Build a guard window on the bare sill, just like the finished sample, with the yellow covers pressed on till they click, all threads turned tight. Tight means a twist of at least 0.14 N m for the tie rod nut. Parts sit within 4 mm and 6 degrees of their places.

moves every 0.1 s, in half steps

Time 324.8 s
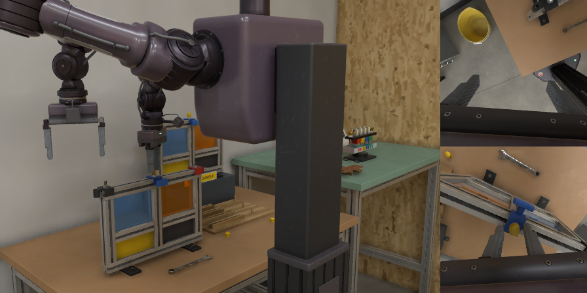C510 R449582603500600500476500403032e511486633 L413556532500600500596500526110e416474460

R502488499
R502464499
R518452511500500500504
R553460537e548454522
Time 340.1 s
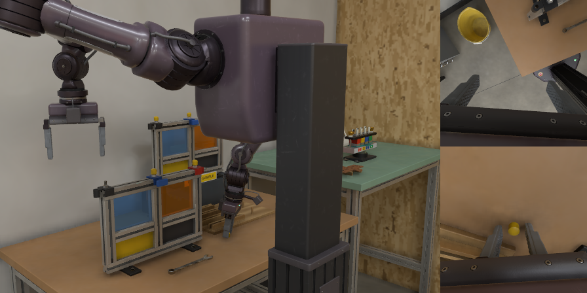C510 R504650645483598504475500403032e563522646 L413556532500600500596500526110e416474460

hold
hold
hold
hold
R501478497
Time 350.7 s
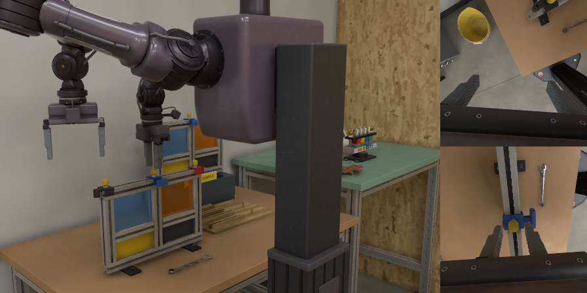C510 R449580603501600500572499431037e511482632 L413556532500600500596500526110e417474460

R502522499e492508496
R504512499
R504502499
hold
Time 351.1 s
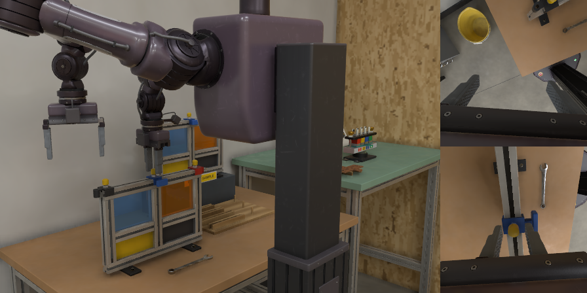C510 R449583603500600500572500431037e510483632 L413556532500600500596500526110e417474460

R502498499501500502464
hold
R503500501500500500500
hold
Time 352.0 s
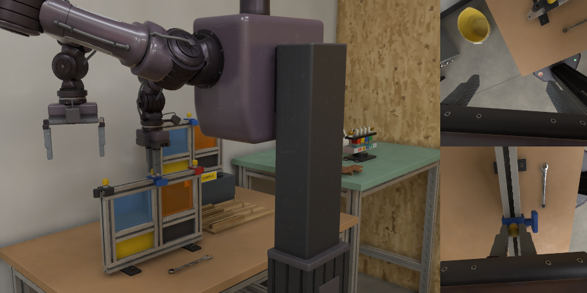C510 R449583603500600500572500431016e510483632 L413556532500600500596500526110e417474460

R504504499
R504508499
R504512499
hold
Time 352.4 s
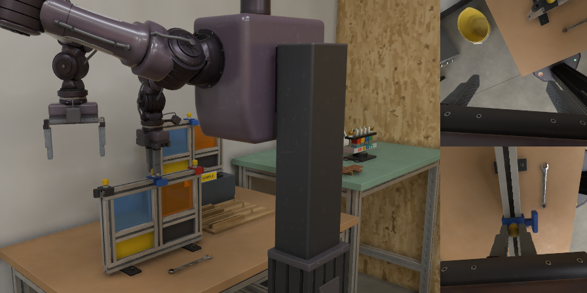C510 R449583603500600500572500430016e510483632 L413556532500600500596500526110e416473460

hold
R504506499
R504498499
R504496499
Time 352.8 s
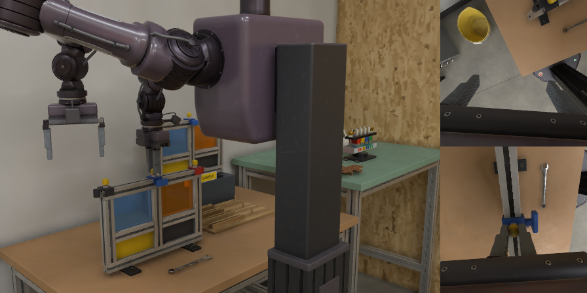C510 R449583603500600500572500430016e510483632 L412556532500600499596500526110e416474460

R504492499
hold
hold
R502492499500500500524
hold
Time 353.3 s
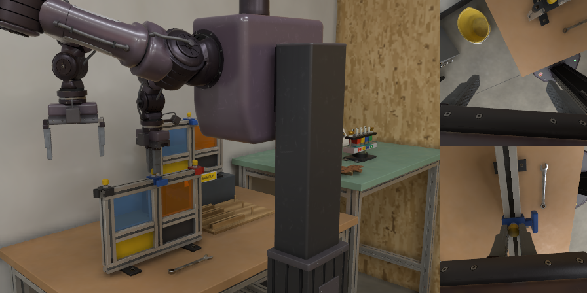C510 R449583603500600500572500431016e510483632 L413556532500600500596500526110e417474460

hold
hold
hold
R506498500
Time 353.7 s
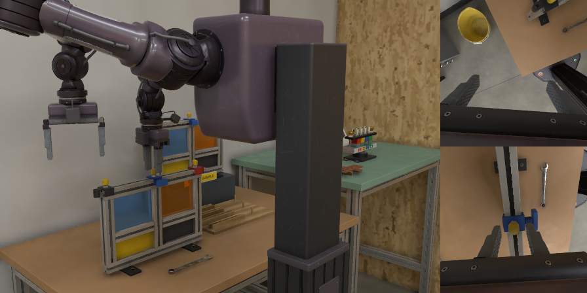C510 R448582603500600500572500431040e510483631 L413556532500600500596500526110e417474460

hold
hold
R504492501500500500520
R504476501
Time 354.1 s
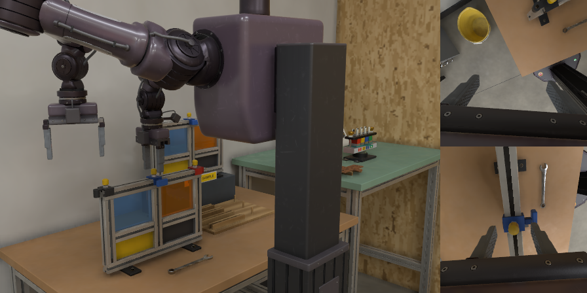C510 R449581603500600500572500431060e511482632 L413556532500600500596500526110e417474460

R508454497
R512434492
R519430483e518452496
R532438470e520442491
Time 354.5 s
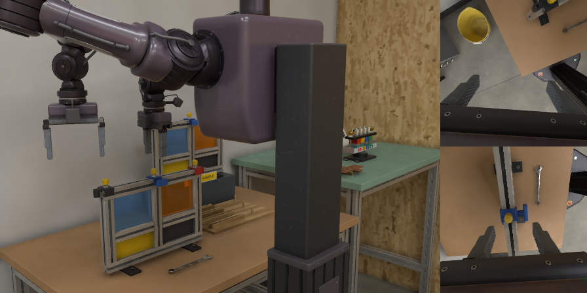C510 R452567600500600500572500430060e514475632 L413556532500600500596500526110e417474460

R537452466e517458494
R531464472e513478500
R520480485e506490500
R509492495
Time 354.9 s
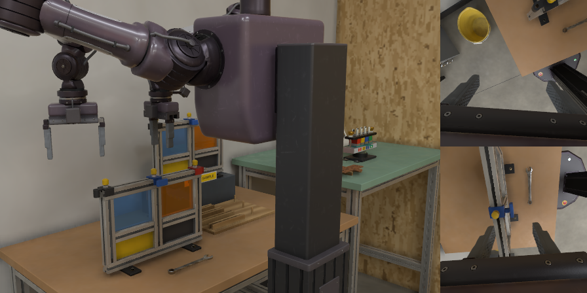C510 R457561595500600500572500430060e518468631 L413556532500600500596500526110e417474460

hold
hold
hold
hold
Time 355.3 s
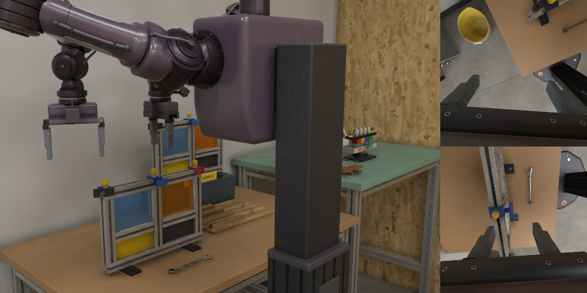C510 R456561595500600500572500430060e518468631 L413556532500600500596500526110e417474460

hold
hold
hold
hold
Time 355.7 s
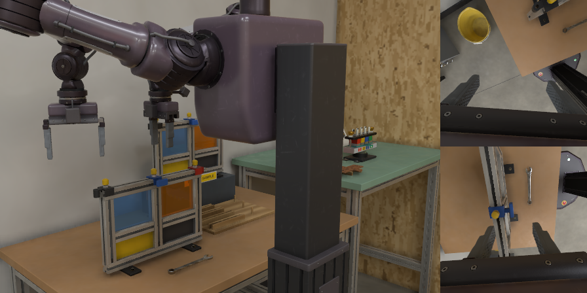C510 R457561595500600500572500431060e518468631 L413556532500600500596500526110e417474460

hold
hold
hold
hold
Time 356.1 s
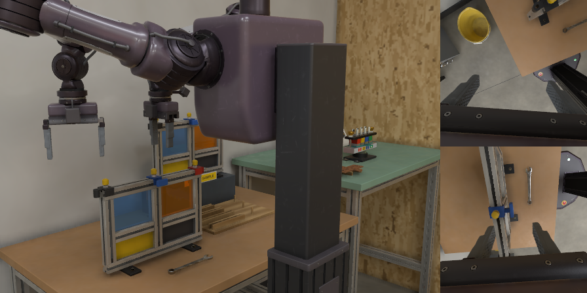C510 R457561595500600500572500431060e518468631 L413556532500600500596500526110e417474460

done
